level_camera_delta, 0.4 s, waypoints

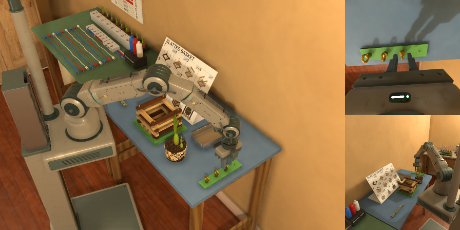R 217 1247 1074, 0 100 1, 80 0 59, 26. Base. Camera 1298, -1 66 75, 100 2 0

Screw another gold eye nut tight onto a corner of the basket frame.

R500514501500500500500 B500500500
